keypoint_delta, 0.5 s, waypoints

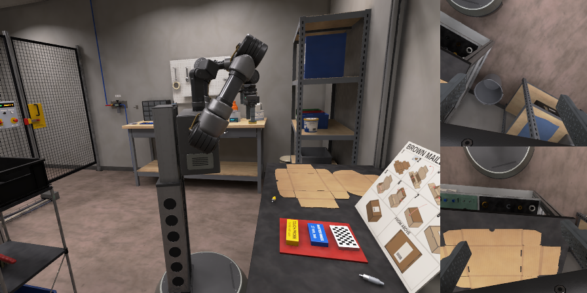R 151 161 1241, 0 100 0, -7 0 100, 110. L 150 101 1602, 0 100 0, -7 0 100, 110. Base. Camera 476, -1 24 97, 100 5 0

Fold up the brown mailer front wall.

R499500500500500500500500500 L497500500501500501501500501 B521498410
